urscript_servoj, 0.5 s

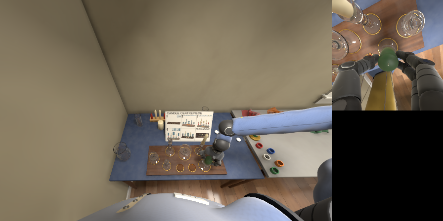R joints 79 59 -122 133 -61 -32 -86, 415 -317 149, 1 -1 -100, -45 -89 0, 40, tips 0 -32 176, 15 30 178, -15 30 178. Torso joints 909. Base. Camera 135 -9 984, 68 0 -74, -1 -100 0
servoj([1.3731, 1.0300, -2.1230, 2.3128, -1.0695, -0.5650, -1.5055])
rq_move(189)
set_thumb([0.000, -0.032, 0.176])
set_index([0.015, 0.030, 0.178])
set_middle([-0.015, 0.030, 0.178])
set_torso([0.909])
set_base([0.000, 0.000, 0.0000])

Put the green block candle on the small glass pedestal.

servoj([1.3520, 1.0207, -2.1251, 2.2985, -1.0528, -0.5894, -1.5159])
rq_move(213)
set_thumb([0.000, -0.013, 0.169])
set_index([0.015, 0.013, 0.173])
set_middle([-0.015, 0.015, 0.173])
set_base([0.000, 0.000, 0.0002])
